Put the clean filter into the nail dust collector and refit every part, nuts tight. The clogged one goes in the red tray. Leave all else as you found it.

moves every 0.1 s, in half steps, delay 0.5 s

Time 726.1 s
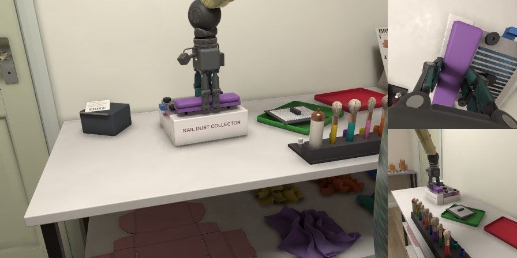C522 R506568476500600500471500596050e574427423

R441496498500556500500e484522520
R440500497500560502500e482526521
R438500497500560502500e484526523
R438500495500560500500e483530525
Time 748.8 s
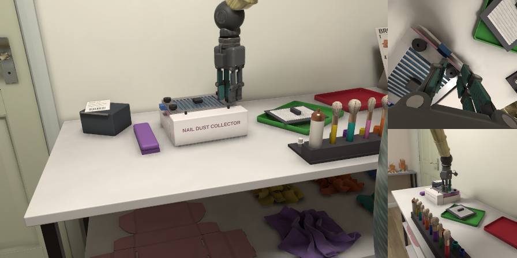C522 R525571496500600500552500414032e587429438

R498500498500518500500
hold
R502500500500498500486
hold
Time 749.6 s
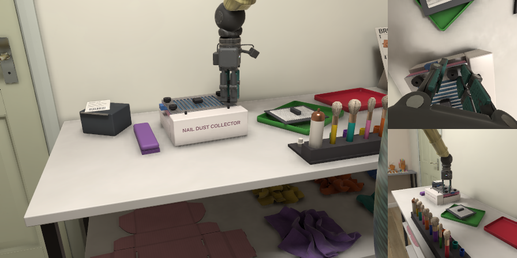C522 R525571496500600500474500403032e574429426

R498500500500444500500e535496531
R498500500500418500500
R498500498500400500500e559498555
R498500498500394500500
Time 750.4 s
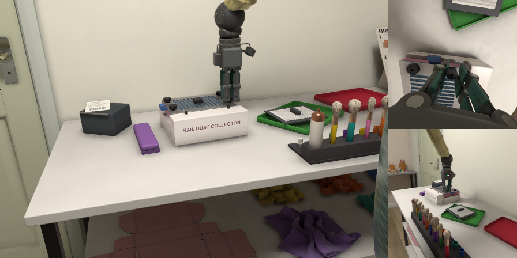C522 R525571496500600500532500405023e583429435

R500500498498392500500
R500500498498392500500e562532560
R502500498498392500500
R502500498498392500500e559540557
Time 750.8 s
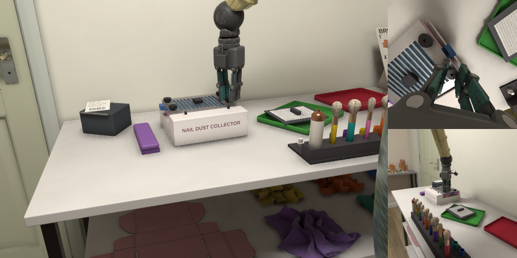C522 R524571496500600501591500458023e597431447

R502500498498392500500
R500500500498392500500e552544552
R502498500500392500500e548546549
R500498500500392500500
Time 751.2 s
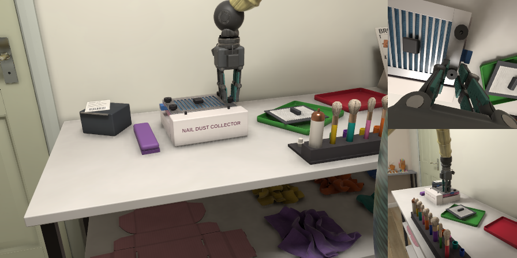C522 R524571496500600500588500547023e609437459

R500498500500392500500e539546542
R500498500500394500500
R500498500500394500500e533546534
R498498500500392500500
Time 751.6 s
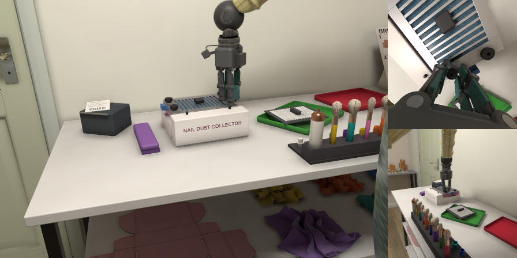C522 R524570496500600500536500593023e620446470

R498498500500392500500
R498498498500394500500e524542527
R496498497498394502500
R496498499498392502500
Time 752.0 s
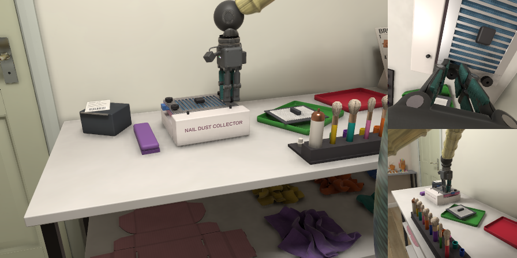C522 R524570496500600500456500590023e628456478

R496496499498392500500e517540519
R496496497500396500500
R498496498500398502500e516532515
R498496498500406502500
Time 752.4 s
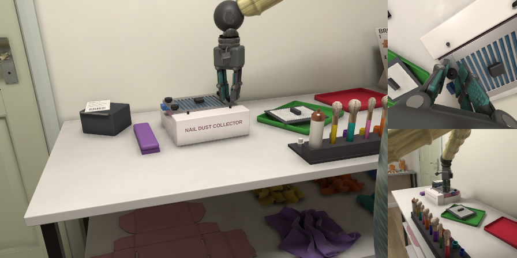C522 R524570496500600500404500529023e633465484

R496496497500418502500e510526512
R496496497500446500500
R498496498500478502500
hold
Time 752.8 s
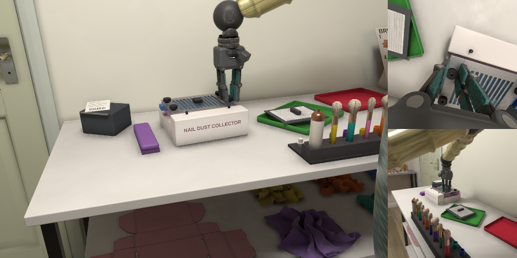C522 R524570496500600500412500452023e637472487

hold
R500498500500500500500
hold
hold
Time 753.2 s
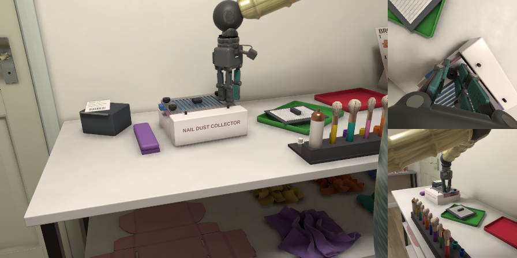C522 R524570496500600500439500420023e638476489

hold
R500500500
hold
hold
hold
R500500500500500500514
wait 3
R500498498500502500500
R498498498500526500500
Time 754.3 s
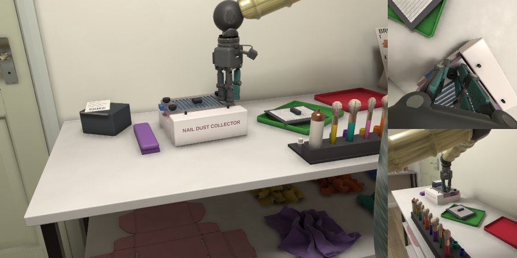C522 R524570496500600501440501420023e638476489

R498496500500558500500
R498494500500580500500e494478491
R500496498500594500500
R500498498500602500500e488470486
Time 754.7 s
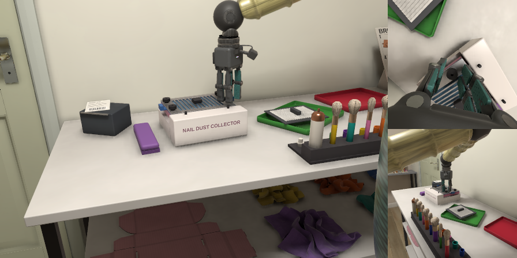C522 R524570496500600501439501420037e638476489

R500498498500606500500
R500498500500606500500e485464481
R500498500500606500500
R500500500500608500500e480462478
